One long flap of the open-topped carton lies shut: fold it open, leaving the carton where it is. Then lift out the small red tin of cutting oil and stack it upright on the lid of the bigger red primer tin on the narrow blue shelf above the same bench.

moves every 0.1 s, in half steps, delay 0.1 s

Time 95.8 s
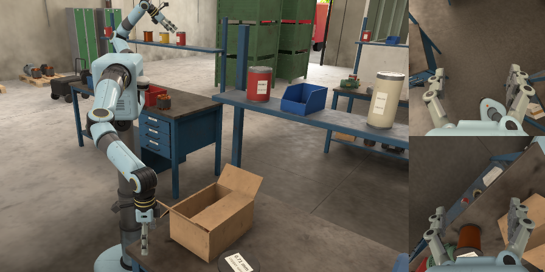C522 R458681458501600499496501600104e410600517 L451536787566569529542498409104e361551795

hold
R514490505498490501500
R535476511496476501500
R551464515494466499500
R553462519493462500500
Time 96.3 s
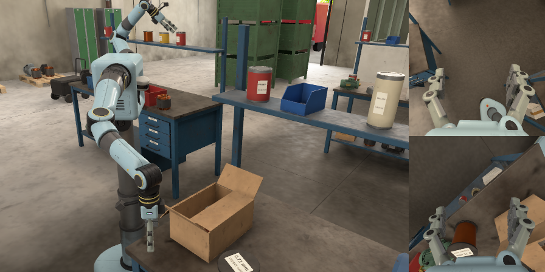C522 R464677460501600497481503598104e411598517 L451536787566569529542498409104e361551795

R552462521493462500500
R548464522492462503500
R544466523492464503500
R542470524492464503500
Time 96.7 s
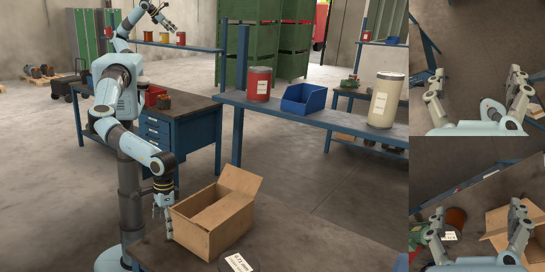C522 R474669464500600491455508589104e412596517 L451536787566569529542498409104e361551795

R539472524492462503500
R538474525492462503500
R536476526491464504500
R534478527489464505500
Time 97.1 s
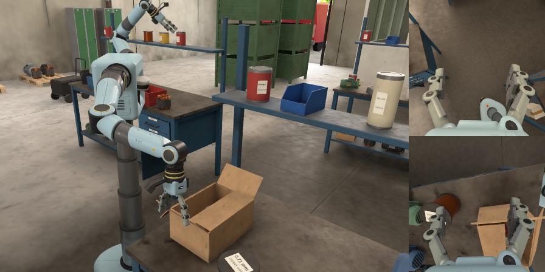C522 R482664469500599485433512573104e413596517 L451536787566569529542498409104e361551795

R533482528489464505500
R530484528489464505500
R528488529489464505500
R527490530490464507500
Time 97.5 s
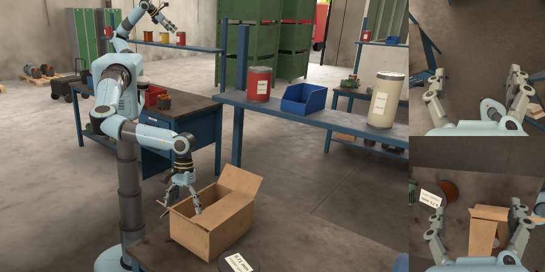C522 R489660475501597477415513552104e414598517 L451536787566569529542498409104e361551795

R526492533489464508500
R526496536487464507500
R524500537487464507500
R524504537487464507500
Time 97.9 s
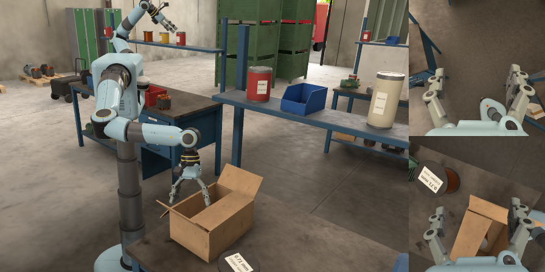C522 R494659483503595469404512526104e414602518 L451536787566569529542498409104e361551795

R525506538487464507500
R524510544487464507500
R524514547489464505500
R523516550488464504500
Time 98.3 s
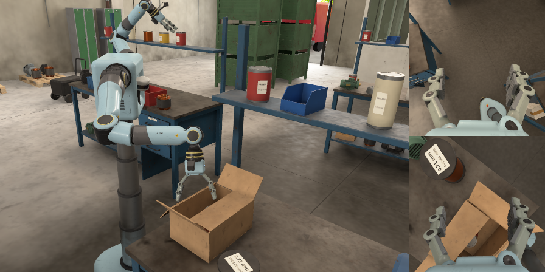C522 R499661491508592461400508499104e415609521 L451536787566569529542498409104e361551795

R523522555488464504500
R523526560488464504500
R521530564488464504500
R520532569487464502500
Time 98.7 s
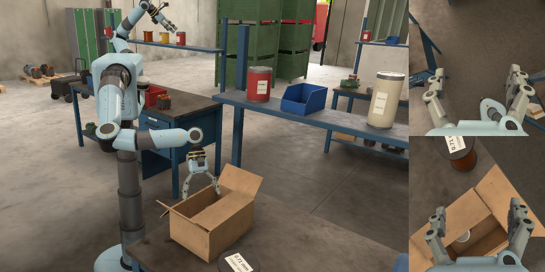C522 R504666504516588456404504473104e415619525 L451536787566569529542498409104e361551795

R518536576488464501500
R517540582489464498500
R514542588490464497500
R511542593489464495500
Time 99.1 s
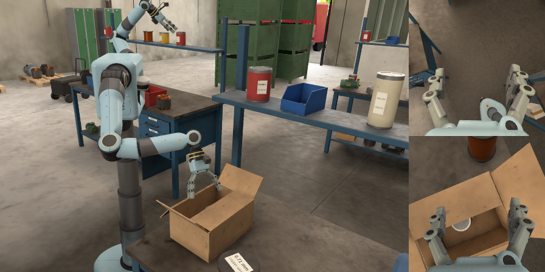C522 R507675520528584454414501448104e413633534 L451536787566569529542498409104e361551795

R504540588492468496500
R503534576494474495500
R500522552496482495500
hold
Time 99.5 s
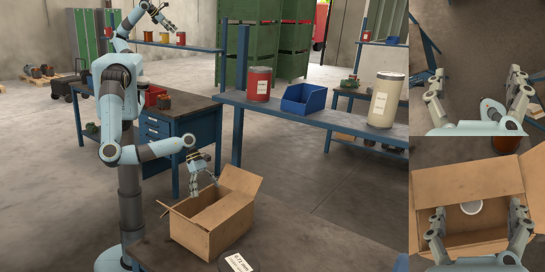C522 R508681536539581456426500433104e408644545 L451536787566569529542498409104e361551795

R500502503
hold
hold
R500514500
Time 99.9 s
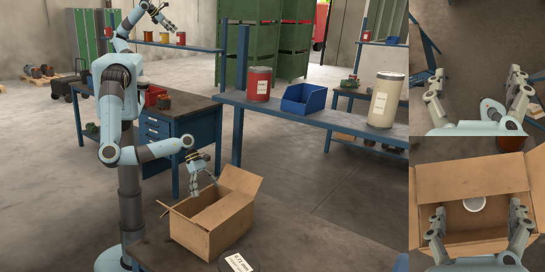C522 R508682536540581457426500432104e408645545 L451536787566569529542498409104e361551795

R501540502500498500500
R501562502
R501568502500498500500
R506564498500498500500
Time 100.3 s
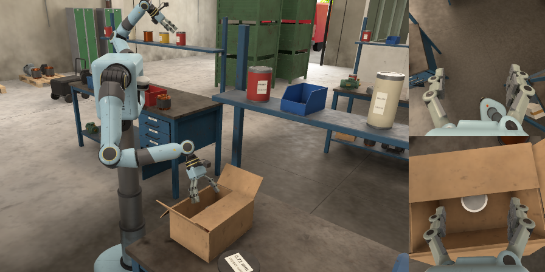C522 R509693537540581457427500431104e407649551 L451536787566569529542498409104e361551795

R511554492500498500500
R517544486
R520538483
R522532482
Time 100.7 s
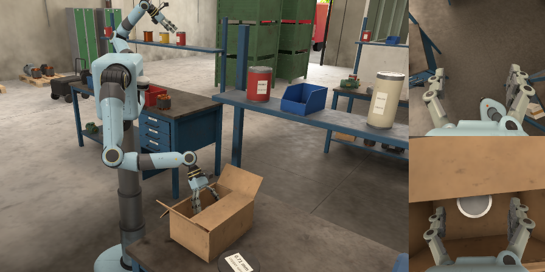C522 R512703534540581458428500431104e409652555 L451536787566569529542498409104e361551795

R520528483
R513508488
R505480494
R502458496499500498500
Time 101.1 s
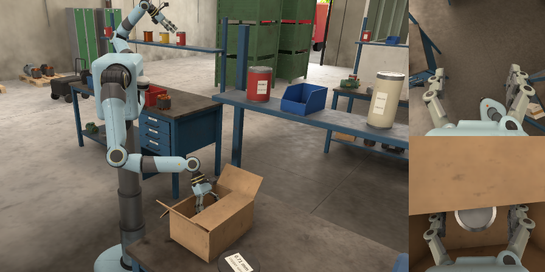C522 R515704531541581458428500431104e412652556 L451536787566569529542498409104e361551795

R502450496498500497500
R510444493496500495500
R515440487495498496500
R523438481495498496500
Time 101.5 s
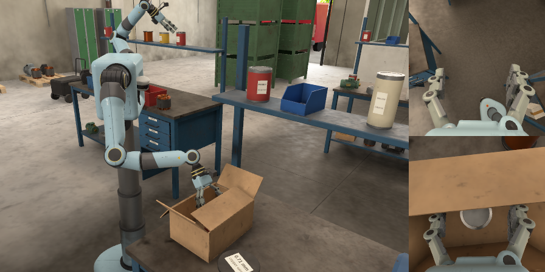C522 R516693530543579456428500430104e412649551 L451536787566569529542498409104e361551795

R530438473495498496500
R539442465498498497500
R546448457498498497500
R553460454499498498500
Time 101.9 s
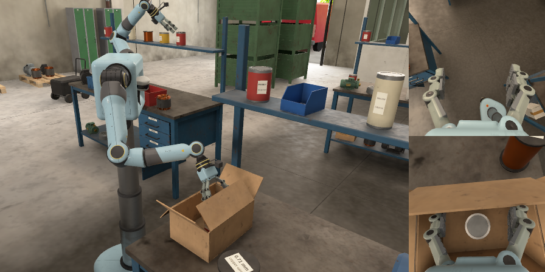C522 R524681523545577454429500429104e419644546 L451536787566569529542498409104e361551795

R558474451500496500500
R560490447
R562504446499496498500
R560514447
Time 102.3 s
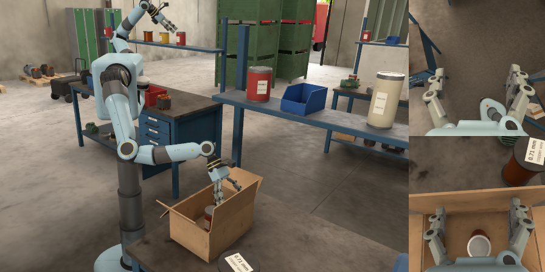C522 R536679512546577456431500428104e431640548 L451536787566569529542498409104e361551795

R560520447
R558522451499498498500
R554526456
R541532465497498500500
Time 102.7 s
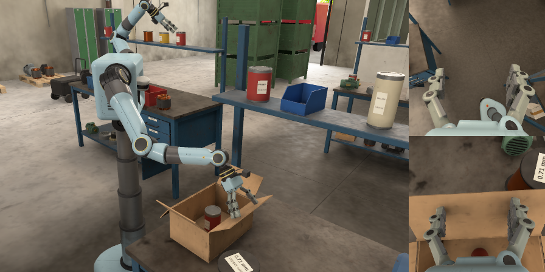C522 R549683501547577456432501427104e447635553 L451536787566569529542498409104e361551795

R528540477497498500500
R515540487499498498500
R506536495499498498500
R494520505
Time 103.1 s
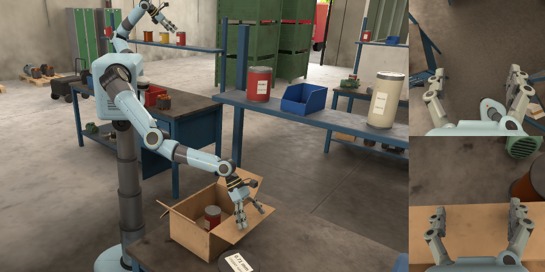C522 R553691498548576457433500426104e455630556 L451536787566569529542498409104e361551795

R480498517
R460480534502500503500
R445470550505498504500
R430472563507498507500
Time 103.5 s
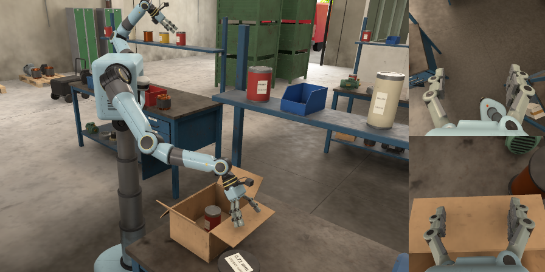C522 R546688504547577458433500426104e443638553 L451536787566569529542498409104e361551795

R419478573509498509500
R416488578510498510500
R415498576508498511500
R416512575508500511500
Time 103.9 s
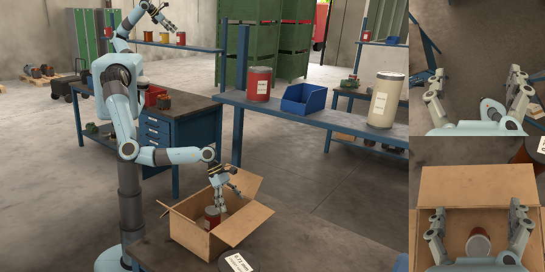C522 R529685520543582462434500425104e425642547 L451536787566569529542498409104e361551795

R419526573510500510500
R428532564509500509500
R441528552507498507500
R463520534
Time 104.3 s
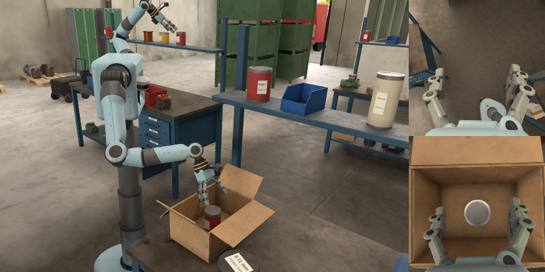C522 R514690533539586466434500425104e413645546 L451536787566569529542498409104e361551795

R483510514
hold
hold
R505526496
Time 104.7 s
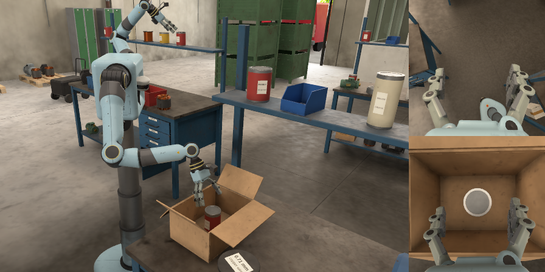C522 R512691535538586467435500424104e411645546 L451536787566569529542498409104e361551795

R510552493
R511566492
R510562490
R509554491
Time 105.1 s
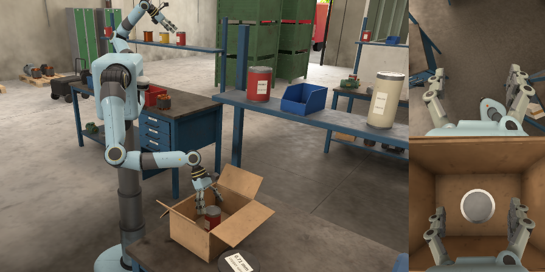C522 R514703533538587467435500424104e413649552 L451536787566569529542498409104e361551795

R507544493
R508538494500500500500
R506532495
R503520498
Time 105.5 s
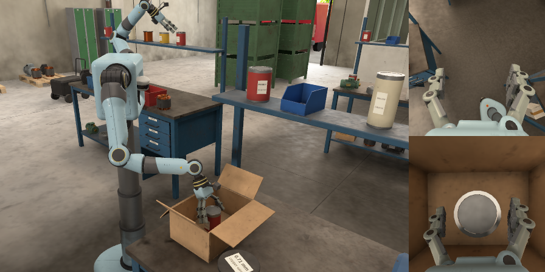C522 R516712532538587467435500424104e416651556 L451536787566569529542498409104e361551795

hold
hold
hold
R500500500500500500460
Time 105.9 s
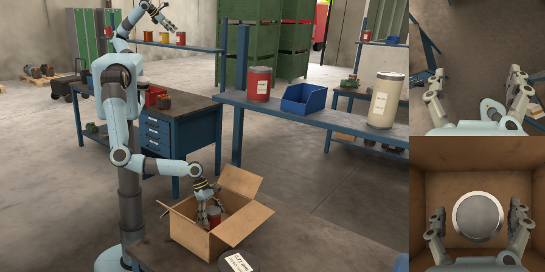C522 R516712532538587467435500424104e416652556 L451536787566569529542498409104e361551795

R500500500500500500460
R500498500500500500460
R500498500500500500460
R500500500500500500471
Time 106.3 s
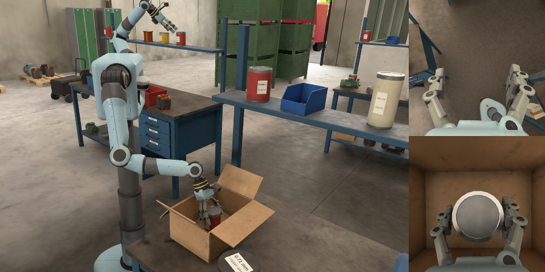C522 R516712531538587467435500424073e416651556 L451536787566569529542498409104e361551795

R500500500
R500496500
R500476500
R500448500
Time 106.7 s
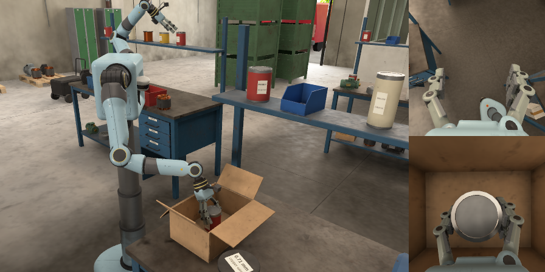C522 R516711531538587467434500424069e416651556 L452536787566569529542498409104e361551795

R502418499
R500400500
R500388500
R502382499
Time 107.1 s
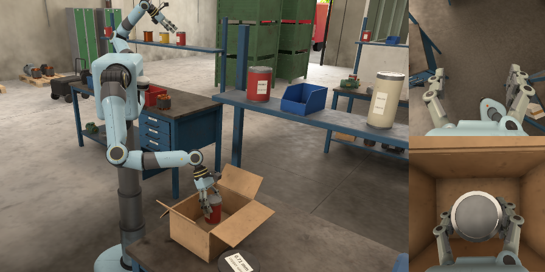C522 R516692532538587467435500424069e415645547 L451536787566569529542498409104e361551795

R506380498
R512382496499502498500
R525386487498504497500
R540392476498508497500
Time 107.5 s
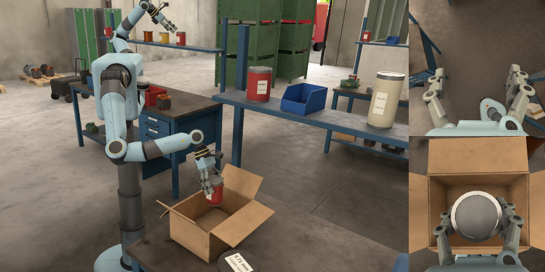C522 R518669530538586466433500425069e419636538 L451536787566569529542498409104e361551795

R551398465496510495500
R557402459495512496500
R558404458495512496500
R559404462496512498500
